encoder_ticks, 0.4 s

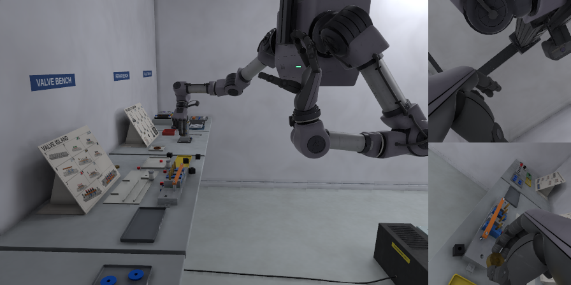R joints 21 54 54 85 -97 -102, 385 -611 203, -1 0 -100, 26 96 -1, 18, tips 15 29 124, 22 62 125, 5 62 125, -12 43 55, -28 40 51. L joints -40 12 137 7 69 4, 243 278 573, 76 -18 62, 61 -13 -78, 96, tips 15 12 123, 26 -105 124, 5 -106 125, -16 -106 122, -40 -102 103. Torso joints 668. Base. Camera 542 978 545, -19 -95 -24, -98 20 1
2288,2667,2660,3016,946,890,18,15,29,124,22,62,125,5,62,125,-12,43,55,-28,40,51,1590,2180,3612,2132,2832,2099,96,15,12,123,26,-105,124,5,-106,125,-16,-106,122,-40,-102,103,668,0,0,2048

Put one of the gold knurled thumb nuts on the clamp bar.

2289,2667,2661,3017,947,891,3,16,48,118,21,53,122,5,52,121,-12,43,55,-27,39,51,1593,2177,3611,2132,2831,2100,96,15,12,123,26,-105,124,5,-106,125,-16,-106,122,-40,-102,103,668,-22,-15,2097
